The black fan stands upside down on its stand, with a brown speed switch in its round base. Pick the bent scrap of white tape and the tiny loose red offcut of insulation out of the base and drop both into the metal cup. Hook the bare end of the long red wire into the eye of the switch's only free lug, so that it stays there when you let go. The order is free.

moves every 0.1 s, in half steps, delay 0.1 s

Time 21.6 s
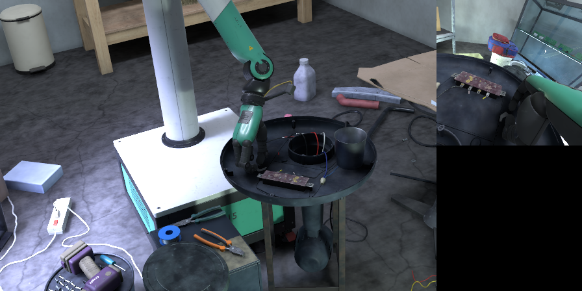C531 R505716576511599491442499419004t524540633i527576636m509554593

Ri500501500
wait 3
R500504500
R500508500
R502508500
R502506500
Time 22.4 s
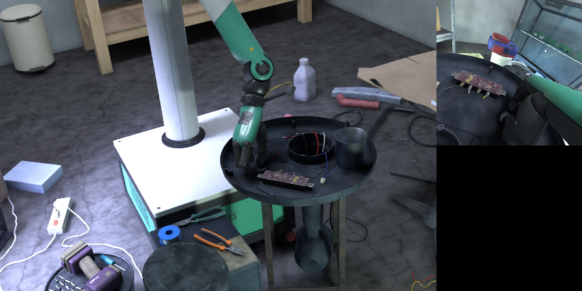C531 R505717576511599491442499419004t524540633i527576636m509554593

hold
R500500500
hold
hold
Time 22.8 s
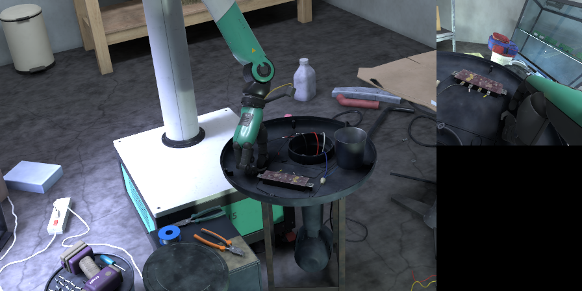C531 R505718576511599491442499419004t524540633i527576636m509554593

Rt500505500i500495500
hold
Rt500505500i500495500
Rt501503500i501495500
Rt500503500i500495500
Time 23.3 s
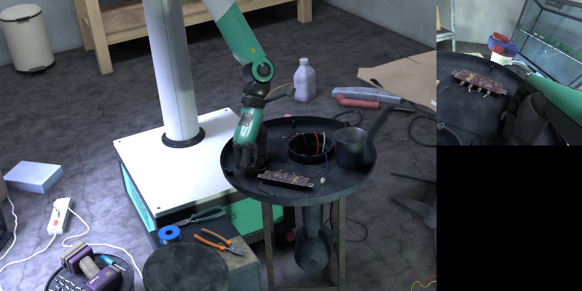C531 R505718576511599491442499419000t524546633i527570636m509554593

Rt500503500i501495500
Rt500500499i500498499m500500499
Rt501502498i501497497m500500496
hold
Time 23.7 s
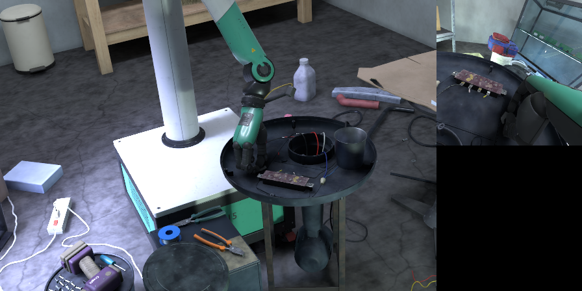C531 R505718576511599491442499419000t524545634i527568636m509554592

Rt501504498i501496498m500500496
Rm500500496
hold
Rm500500496
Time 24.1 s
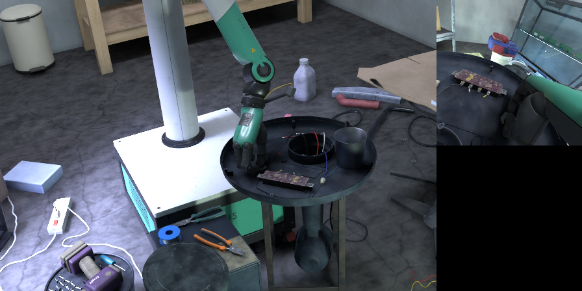C531 R505718576511599491442499419000t524545633i528568636m509554587

hold
R500496500
R500494500
R500492500
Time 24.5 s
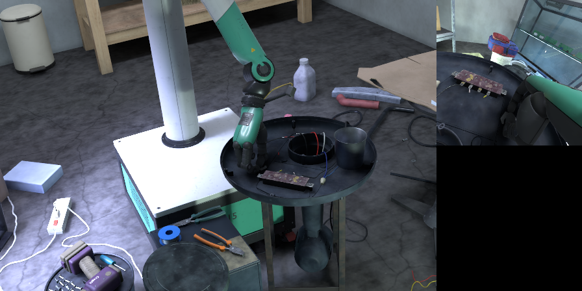C531 R505717576511599491442499419000t524545633i528568636m509554584

R498490500
R500486500
R500484500
R500480500
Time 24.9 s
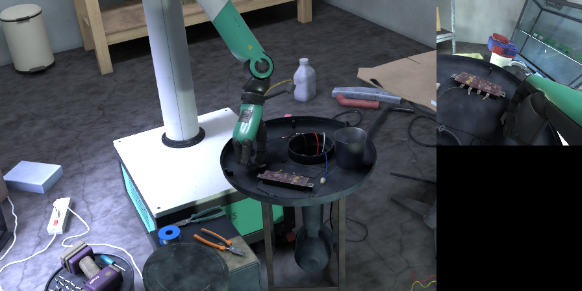C531 R505714576511599491442499419000t524546633i528567635m509554584

R498478500
R500476498
R502482500
R500492500
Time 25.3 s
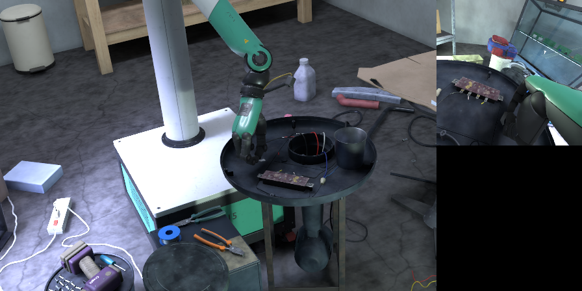C531 R505710576511599491442499419000t524546633i528567635m509554584

R500498500
hold
hold
R510492498498496500500
R519484495499494502500
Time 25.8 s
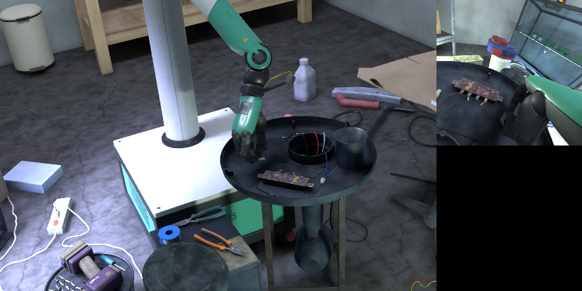C531 R505710576511599491442499419000t524546633i528567635m509554584

R529478493499492502500
R537474491497488503500
R545466489497486505500
R554460486497486505500
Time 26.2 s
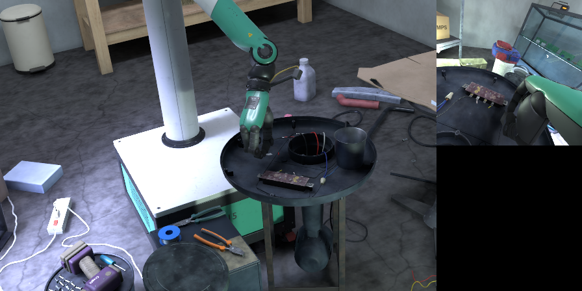C531 R512704574509599490449496414000t524546633i528567635m509554584

R560456485497486505500
R564454484498484507500
R568456485496484507500m500500499
R571462488495484505500t500501500
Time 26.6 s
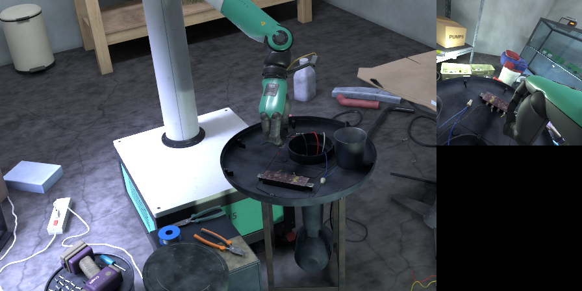C531 R525694571505599488459491409000t525548632i528566635m509554584

R574470491495484505500i500499500m500500501
R577478495496484507500
R581488500496484507500
R580498504496484507500m500500501
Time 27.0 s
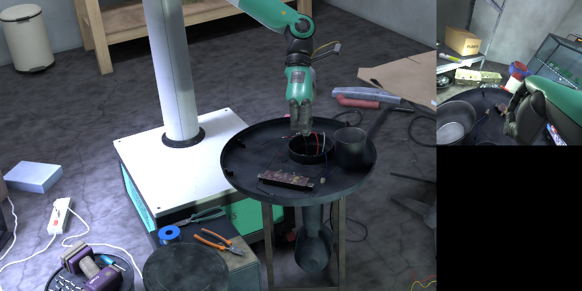C531 R542688569502599484471486405000t524548632i528566635m509554584

R574506508496484507500
R568510509498486507500
R556510508500488506500
R545506505501490504500
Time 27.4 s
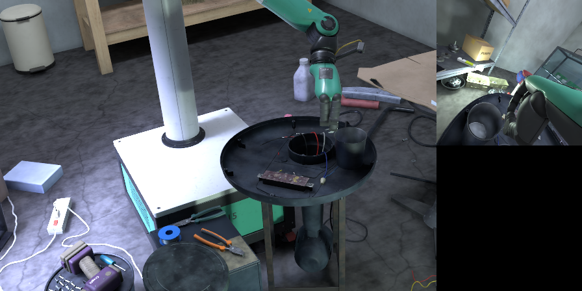C531 R558690571498598481483481403000t524548633i528566635m509554585

R534506504502492501500
R526506504502494500500
R517502502502496500500
R513500501
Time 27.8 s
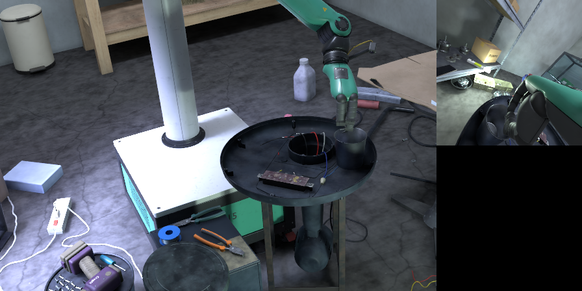C531 R565691572497598482489482402000t524548633i528566635m509554585

R506502500502498500500
R502500500
hold
hold
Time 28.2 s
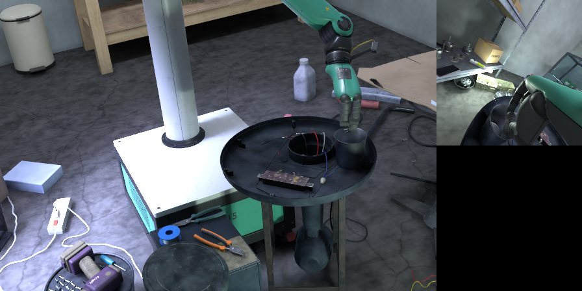C531 R566691572498598483490483402000t524548633i528566635m509554585

hold
Rt500499500i500502500m500500502
Rt500495500i499507500m500500506
Rt500492501i499510500m500500507
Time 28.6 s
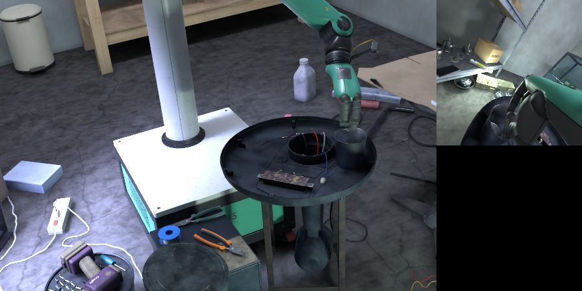C531 R566691572498598483490483402000t524546633i528568635m509554587

Ri499509500m500500506
Ri499505500
hold
hold
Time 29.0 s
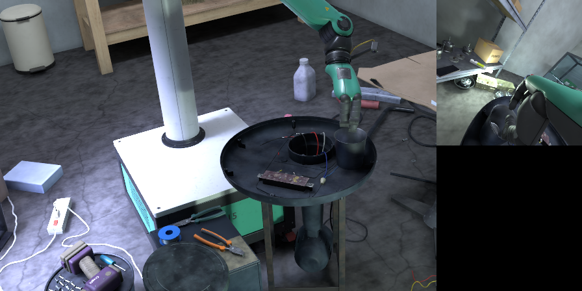C531 R566691572498598483490483402005t524540633i526577635m509554593

hold
hold
hold
hold
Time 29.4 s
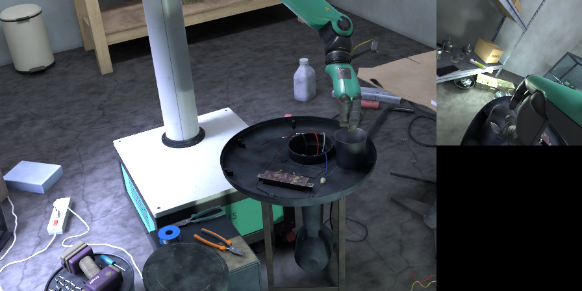C531 R566691572498598483490483402005t524540633i526577635m509554593

hold
hold
hold
hold
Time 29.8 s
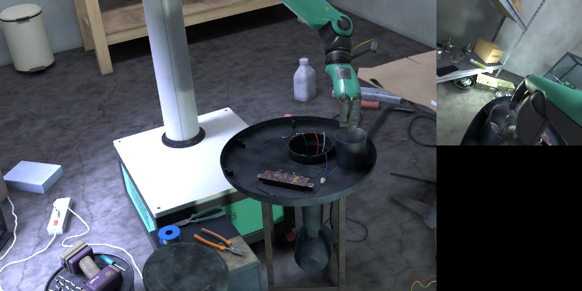C531 R566691572498598483490483402005t524540633i526577635m509554593

hold
hold
hold
hold
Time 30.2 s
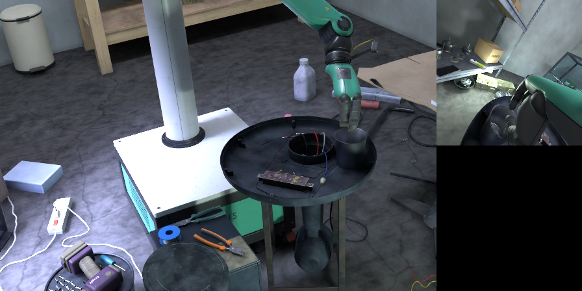C531 R566691572498598483490483402005t524540633i526577635m509554593

hold
hold
R491500504498498500500t500502500i500498500
R479500507498496500500
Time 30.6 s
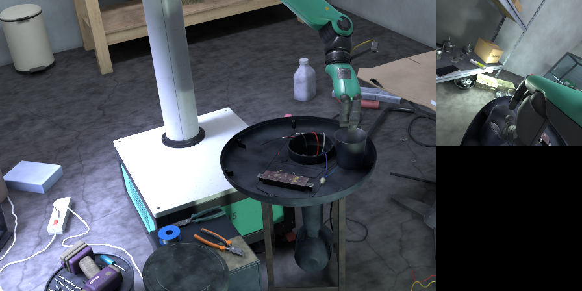C531 R566691572498598482491482402005t524540633i526577635m509554593

R466500513500494500500
R456498515500490498500
R443498521503486495500
R432500524507482494500
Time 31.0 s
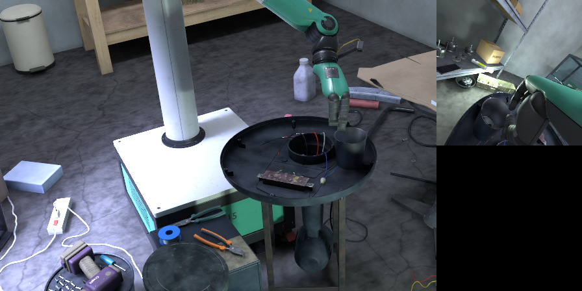C531 R556691576500599483497483401003t525542633i527575635m509554593

R419502529509476496500
R408506536512472497500
R407516540513470501500
R411530541512470505500
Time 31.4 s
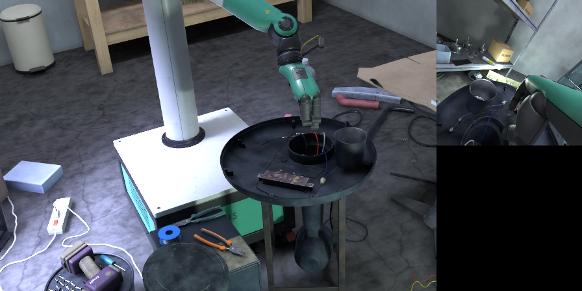C531 R537692584504600493518492402003t525542633i527575635m509554593

R418542542510470506500
R425552540509474504500
R449554525504482499500
R476550512499488494500
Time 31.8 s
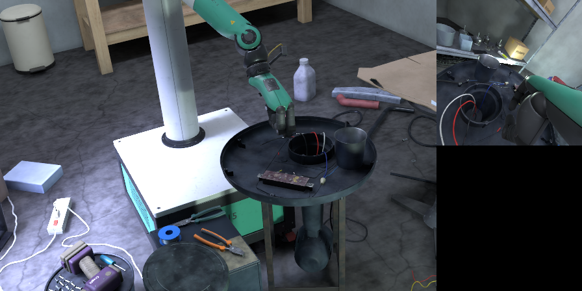C531 R521703592502600499536498407003t525542633i527575635m509554593

R491538504499494494500
R498526500501498496500
R500516500
R499510502502500500500
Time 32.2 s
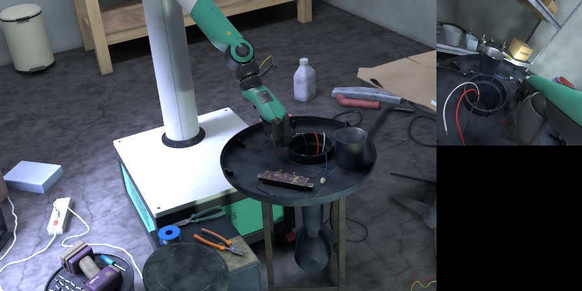C531 R520710592505600499539497408003t525542633i527575635m509554593

R500504500
hold
hold
hold
R502508500
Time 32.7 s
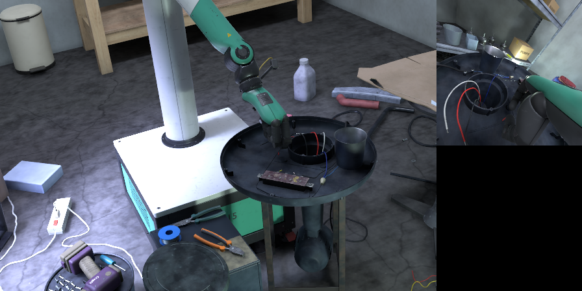C531 R520710592505600500539497408003t525542633i527575635m509554593

R502516500500500498500
R502518500
R500520500
R500518500
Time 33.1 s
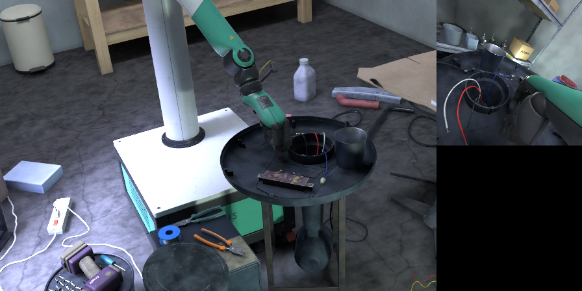C531 R521713592506600499539497408003t525542633i527575635m509554593

R498516500
R500512500
R500510500
R500508500
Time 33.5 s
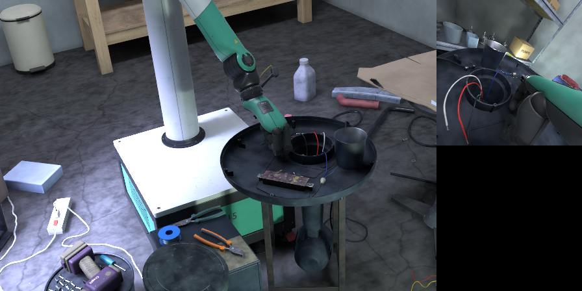C531 R521717592506600499539497408003t525542633i527575635m509554593

R502506500
R500504500
hold
hold
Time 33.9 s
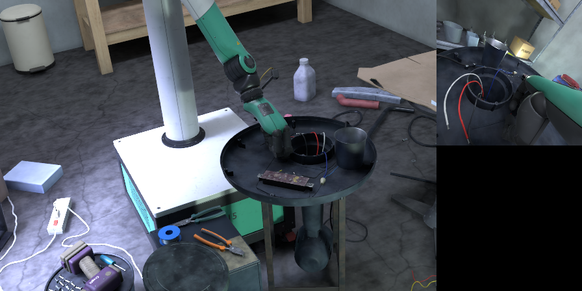C531 R521718592506600499539497408003t525542633i527575635m509554593

Rt499502500i500497500
Rt500504500i501495500
hold
Rt500504499i500495500
Rt500504499i500495500
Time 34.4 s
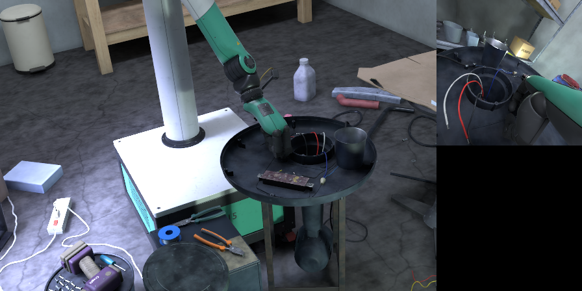C531 R521718592506600499539497408000t524545634i527571635m509554593

Rt500504500i501495500
Rt500503500
Rt500504500i500498500
Rt500501499i500498499m500500499
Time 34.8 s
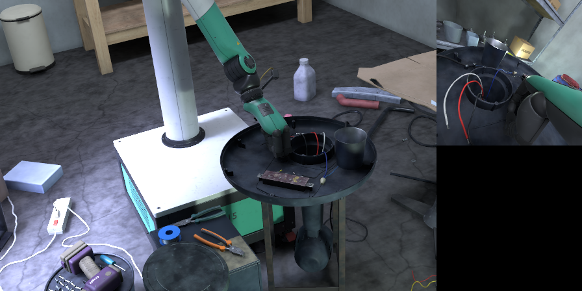C531 R521718592506600499539497408000t524549633i528566636m509554593

Rt500502498i500497498m500500496
hold
Ri501496499m500500496
R500496500m500500496
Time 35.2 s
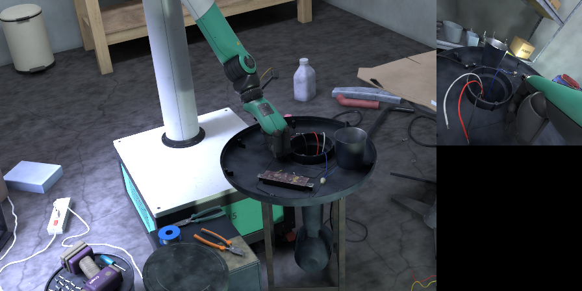C531 R521718592506600499539497408000t524548633i528566636m509554590

R500492500m500500496
R500486500i500497498m500500496
R498482500
R500478500
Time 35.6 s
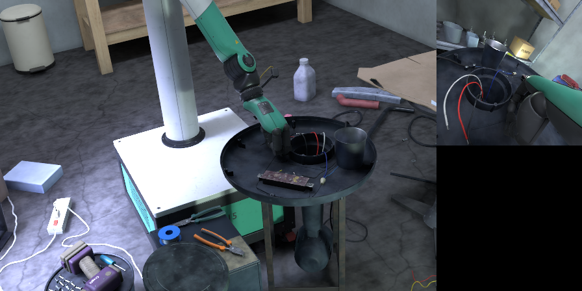C531 R521716592506600499539497408000t524548633i528565636m509554585

R500476500m500500499
R501472498
R500474500
R500484500
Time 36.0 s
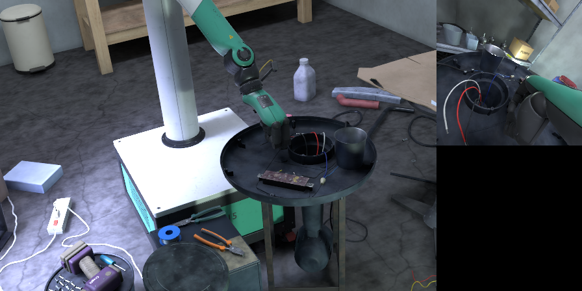C531 R521710592506600499539497408000t524548633i528565636m509554583

hold
hold
R506492492498500500500
R511482485496500499500
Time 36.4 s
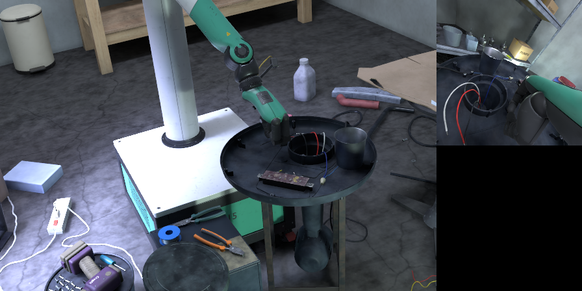C531 R521709592506600499539497408000t524548633i528565636m509554583

R516474475494500500500
R519468468494500500500
R527460460493500498500
R530456455493500498500
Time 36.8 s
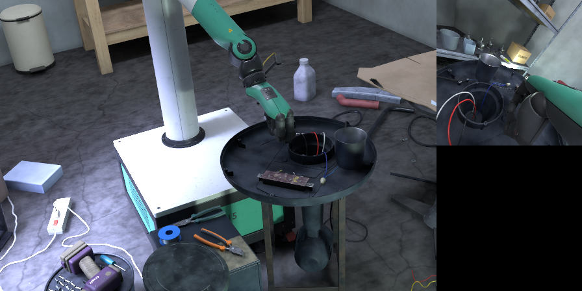C531 R525703586507600495539492408000t524548633i528565636m509554583

R537452449491500498500
R545450449491500498500
R557456455491500498500
R565468463492498500500
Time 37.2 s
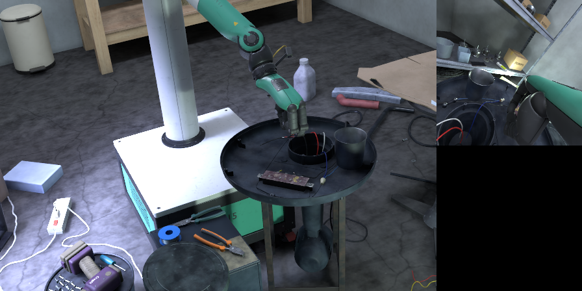C531 R534692575509599489539486409000t524548633i528565636m509554583

R573482477490498501500
R578494488491500498500
R574502500493500498500
R565508504493500498500
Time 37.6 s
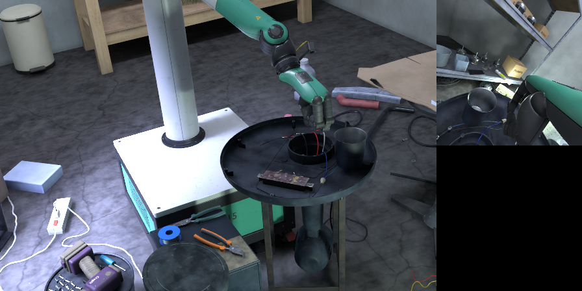C531 R548689570509598483539481410000t524548633i528565636m509554583

R555510507493500498500
R549510506496500499500
R538508503496500499500
R528504503
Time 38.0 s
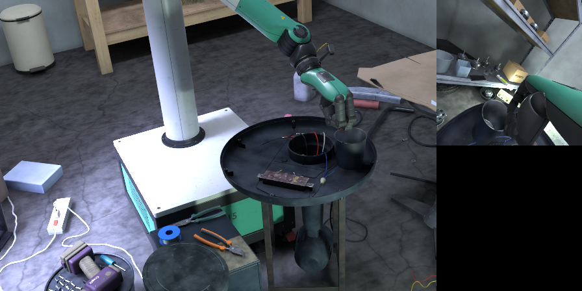C531 R563691571510597477539475411000t524548633i528565636m509554583

R519504503
R513502501500500498500
hold
hold
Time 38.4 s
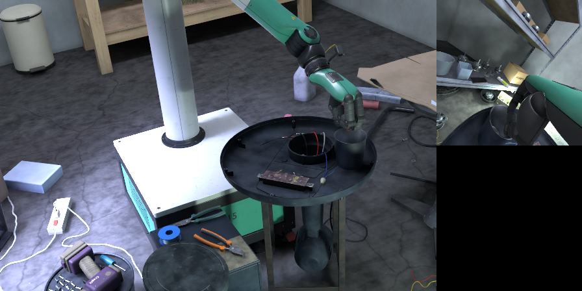C531 R566692571511596476539474412000t524548633i528565636m509554583

R502500500
hold
hold
Rt501502499
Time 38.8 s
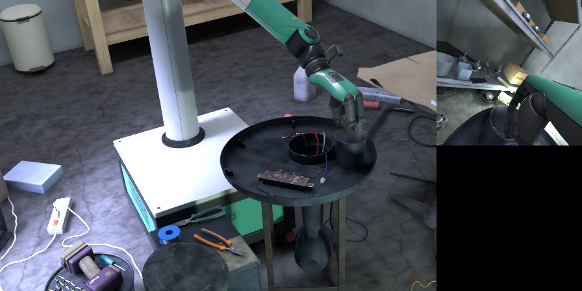C531 R567692571511596476539474412000t524548633i528565636m509554583

Rt500501500i500499500
Rt500499500i500501500
Rt500498500i500503500m500500501
Rt500492500i499509500m500500503
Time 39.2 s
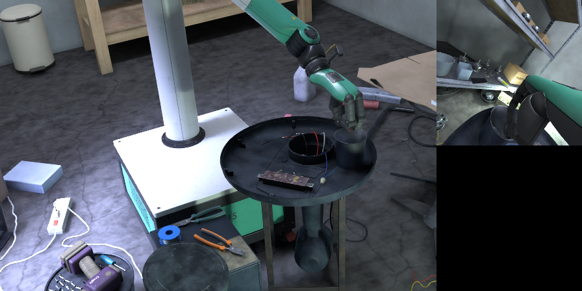C531 R567692571511596476539474412000t524547633i528566636m509554583

Rt500493500i499509499m500500507
Rt500496500m500500507
Rm500500505
Rm500500503
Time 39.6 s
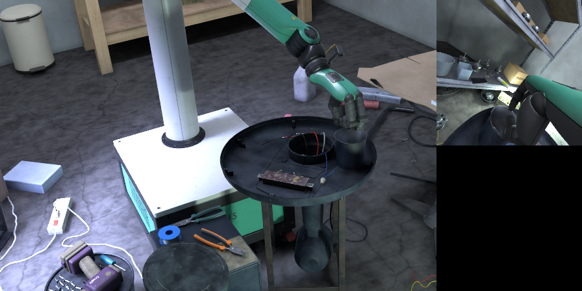C531 R567692571511596476539474412004t524541633i527575635m509554590

hold
hold
hold
R500488500
R498476500
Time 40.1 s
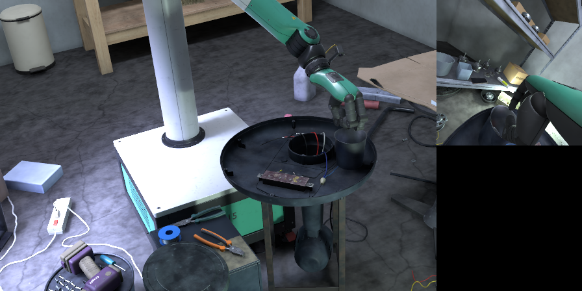C531 R567691571511596476539474412003t524541633i527575635m509554592

R497470503500498502500
R495466505501496504500
R492470510503492505500
R487478516504488507500
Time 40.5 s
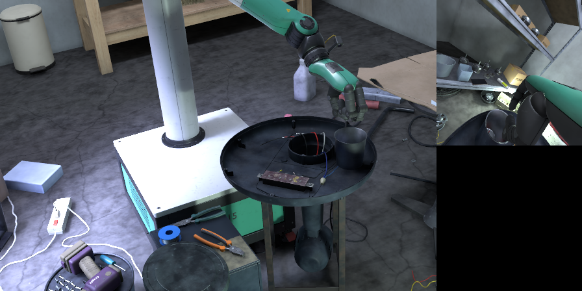C531 R566684572510597477541475412003t524541633i527575635m509554592

R485484520504484509500
R481490523506482509500
R481492523506482509500
R481494523506480509500
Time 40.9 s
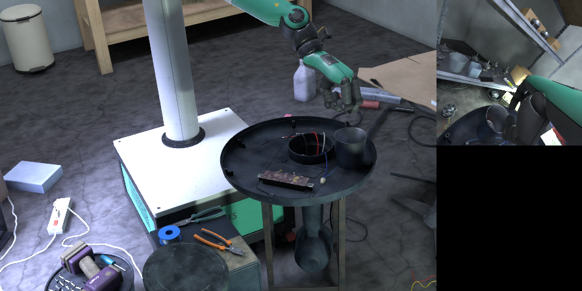C531 R561681578505598483555483418003t524541633i527575635m509554592

R481494523504480507500
R483492523503480505500
R485494520503482505500
R486498516503486503500
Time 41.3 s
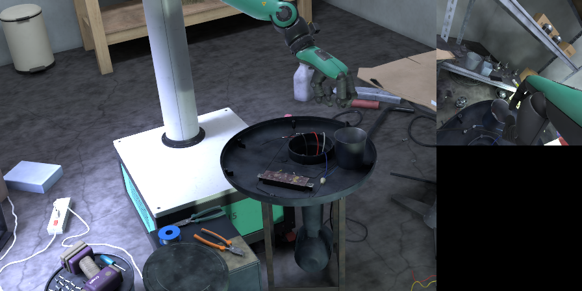C531 R557680583502599486567488427003t524541633i527575635m509554592

R490498511502490501500
R494498508500492502500
R497498505
hold
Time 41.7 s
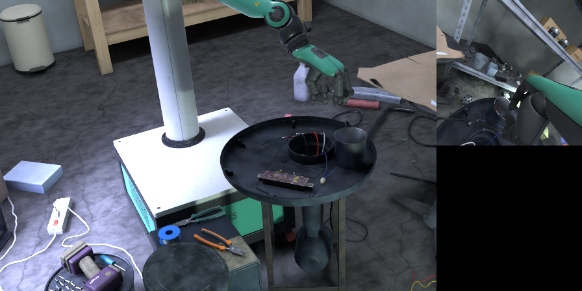C531 R556679585502599487572490431003t524541633i527575635m509554592

hold
Ri500500501
Rt501496505i499506507
Rt501485515i496522517
Rt500465520i495541518
Rt497454513i497541509
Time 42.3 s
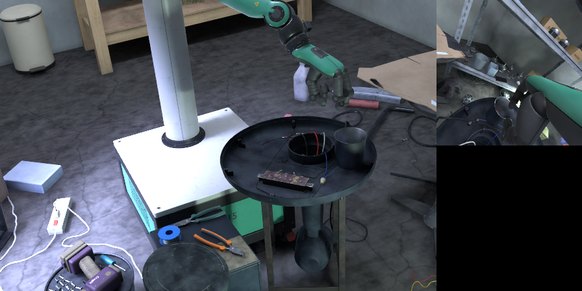C531 R556679585502599487572490431032t525524649i522600653m509554593

Rt499467505
Rt498481498i500513497
Rt499492498
Ri500504499
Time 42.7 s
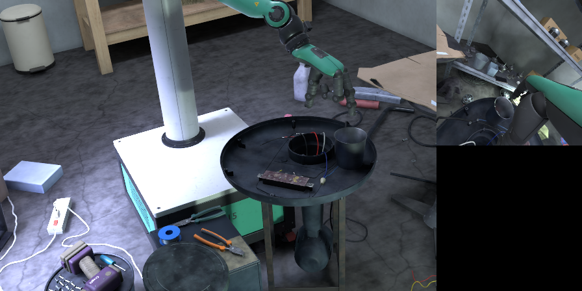C531 R556679585502599487572490431082t522489653i522628653m509554593

Rt499505501i500491502
R499502502500498502500t500512501i500484502
R498502507501494504500t500513501i500483502
R496504509501490504500t500511500i500487500
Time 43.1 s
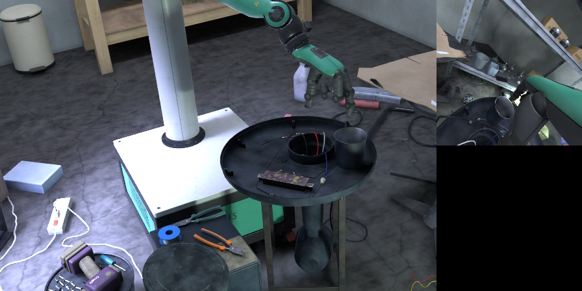C531 R555680586501599487573491433065t522498654i522614655m509554593

R497506511501490506500t500511500i500489500
R497506513500488506500t500511500i500489500
R497504513500488506500t500511500i500488500
R495506514501488506500t500510500i500488500
